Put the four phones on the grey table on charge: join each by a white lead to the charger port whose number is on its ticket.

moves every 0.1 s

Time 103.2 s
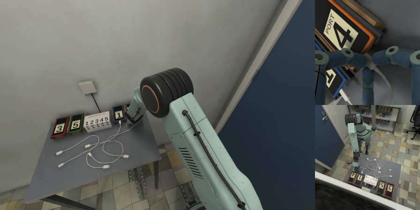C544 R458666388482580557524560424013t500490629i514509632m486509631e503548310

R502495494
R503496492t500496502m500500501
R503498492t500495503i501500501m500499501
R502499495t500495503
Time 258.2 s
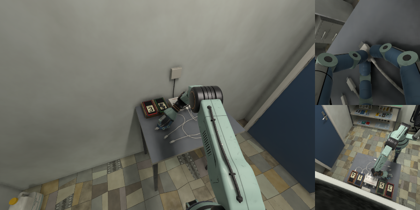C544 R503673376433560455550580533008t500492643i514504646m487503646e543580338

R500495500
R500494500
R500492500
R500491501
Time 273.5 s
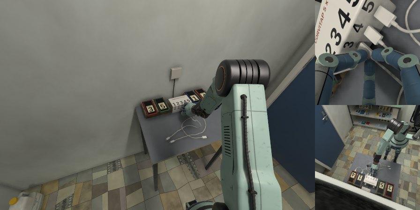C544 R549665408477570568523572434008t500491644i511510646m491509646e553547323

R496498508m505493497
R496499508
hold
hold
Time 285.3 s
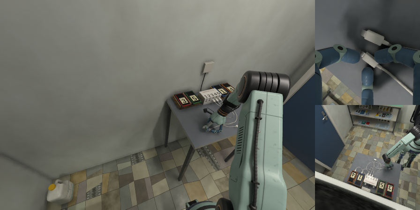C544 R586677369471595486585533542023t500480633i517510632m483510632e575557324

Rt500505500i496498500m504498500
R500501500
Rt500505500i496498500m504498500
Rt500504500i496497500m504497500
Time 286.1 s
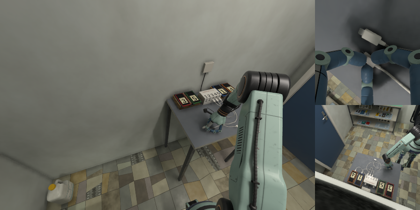C544 R586677369471595486585533542010t500491633i513507633m487507633e575557324

Rt500505500
Rt500505500
Rt500505500
Rt500505500
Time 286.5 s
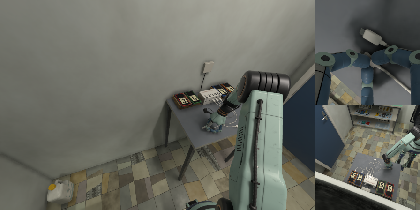C544 R586677369471595486585533542006t500496632i513507633m487507633e575557324

Rt500504500
Rt500501499i497498498m504498498
Rt500502498i494496496m507496496
Rt500503497i491495495m509495495
hold
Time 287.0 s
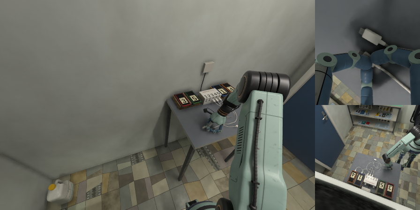C544 R586677369471595486585533542003t500499630i513506632m487505632e575557324

hold
hold
R499499500
R500496500
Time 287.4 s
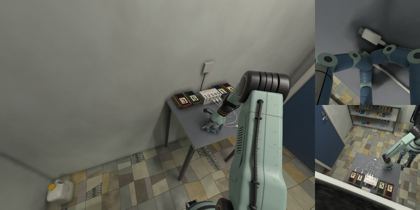C544 R586677369471595485585533542002t500500630i513505632m487504633e575557324

R500493500
R500491500
R500491500
R500492500
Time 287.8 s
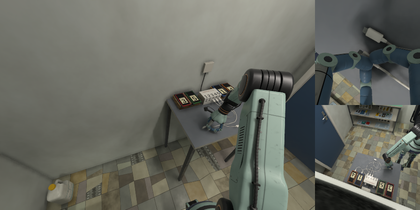C544 R586673369471595486585533542002t500500630i513505632m487504633e574555323

R500495500
hold
hold
hold
R500498503500503500500
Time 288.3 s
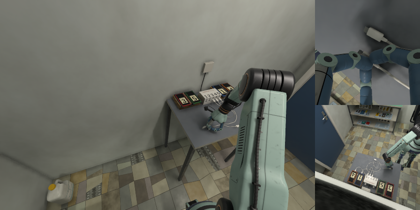C544 R586672369471595486585533542002t500500630i513505632m487504633e574554323

R500496506500506500500
R500494511500512500500
R500494516500518500500
R501496520500522500500
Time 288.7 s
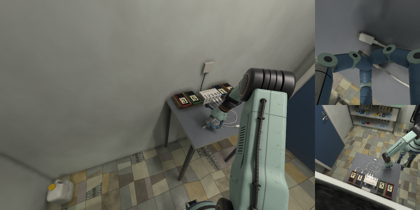C544 R586670374469595491591533527002t500500630i513505632m487504633e574554323

R500498522500525500500
R500499523500526500500
R500500523500526500500
R500500523501525500500
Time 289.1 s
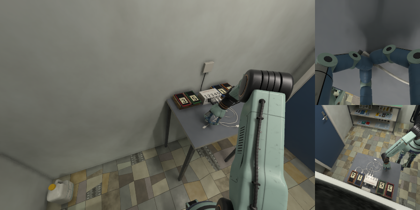C544 R586669384467595502594533491002t500500630i513505632m487504633e575556324

R500501523501525500500
R500503522500526500500
R499506522500525500500
R500512519501522500500
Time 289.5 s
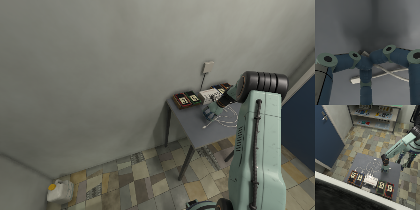C544 R586671395471595514584533456002t500500630i513505632m487504633e574558325

R500517515501517499500
R500515509501510499500
R499511504501504500500t500502499
R500505501t500497500i494500496m506500496
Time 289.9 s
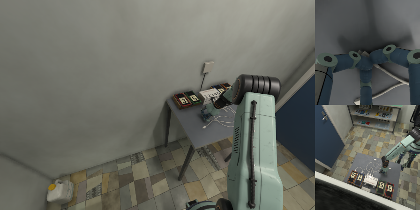C544 R586677399474594520575533443002t500500630i513505632m487504633e574562327

R500501500500500500500t500487503i500503499m500503499
R500500500t500481503i504505500m496506500
R500499500i505506501m495506501
R500497500503501503500
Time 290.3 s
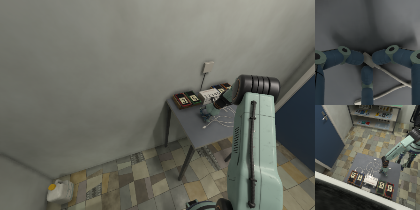C544 R586677399474594520575533443019t500483633i515508632m485509632e574562327

R500496500506502507500t500497500
R500497500508502511500
R500498501509503512500
R500499501506502508500
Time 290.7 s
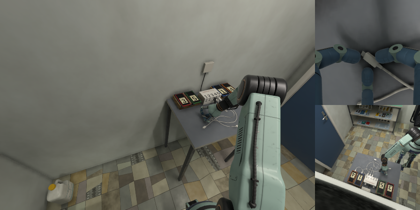C544 R586675400462587531568549445024t500480633i518511633m482510633e578562326

Ri499499500
R500500500
hold
hold
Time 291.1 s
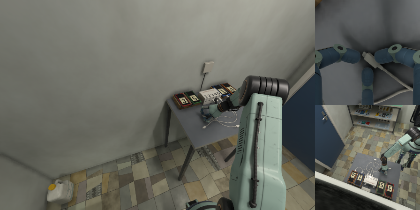C544 R586675400460586533566552446024t500480633i517510633m482510633e579562325

R500501499500497500500
R500502498500495500500
R501503499500496500500
R501504500
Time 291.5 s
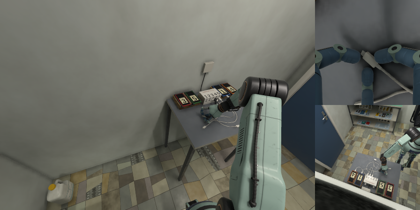C544 R586676399458586531569552449024t500480633i517510633m482510633e579563326

hold
R500501500
Ri501501500m501500500
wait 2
Rm500501500
Rt500505500i496498501m505498500
hold
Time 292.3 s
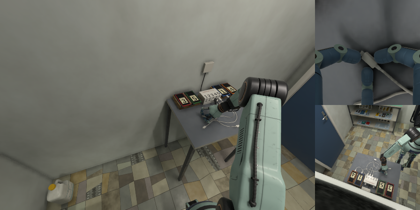C544 R586676399459586531569552449020t500482633i516509633m484509633e580564326

Rt500505500i496498500
Rt500504500i495498500m504497500
Rt500504500i495498500m504497500
Rt500504500i499500500m500500499
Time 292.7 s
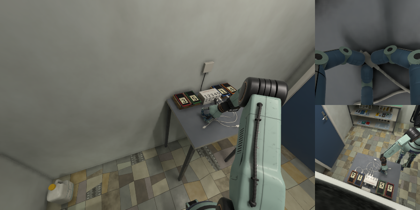C544 R586677399459586531569552449011t500488633i513506634m487506634e580564326

Rt500505500i500501499m500501499
Rt500505500
Rt500505500
Rt500501499i499500499m501500499
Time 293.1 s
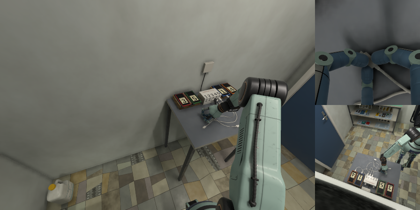C544 R586677399458586531569552449009t500493633i513507633m487507633e580564326

Rt500501499i496498498m504498498
Rt500501498i494497497m505497497
Rt500502498i494497497m506497497
R500499500t500503498i493497496m507497496
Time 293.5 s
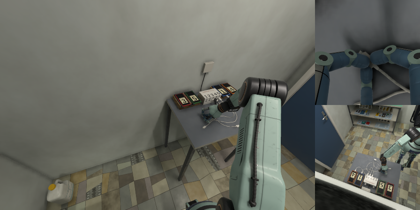C544 R586677399458586531569552449006t500494631i513505632m487506632e580564326

R500497500i492497495m508498495
R500496500i491497495m509497495
R500495500m509497494
R500493500
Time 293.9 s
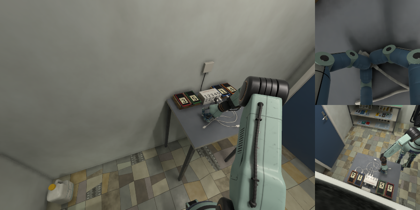C544 R586675399459586531569552449005t500496630i513505633m487505632e579563326

R500491500i491498494
R500491500m510498494
R500492500i490499494
R500495500
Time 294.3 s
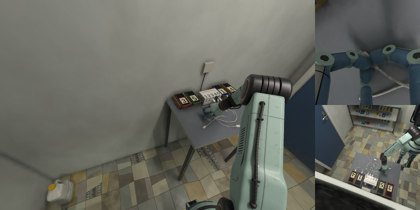C544 R586671400459586531569552449005t500496630i513505632m487505632e579560325

hold
Rm510499494
R500500500t500500501
hold
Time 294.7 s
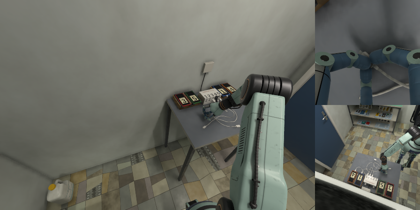C544 R586671399458586531569552449005t500496630i513505633m487505632e579560324

hold
R497498501500502500500
R494495503500506500500t500499501i489499493
R488490505500511499500
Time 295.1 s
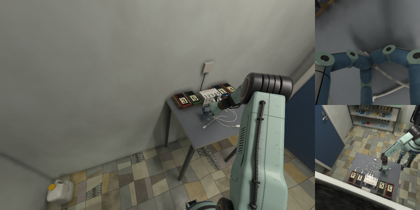C544 R584669400461586533565551445005t500496630i513505633m487505632e578559324

R483485508500515498500
R479481510499519498500
R477479512499523499500
R484484514500523499500t500499501
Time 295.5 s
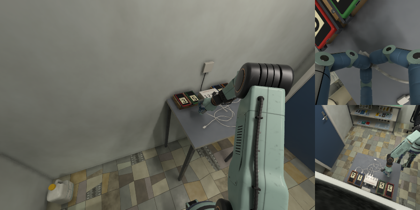C544 R576661405474587542547550427005t500496630i513505633m487505632e568549321

R495493516500521498500m511499494
R508505515499515499500
R517513513500508500500t500499501
R518513509500504500500
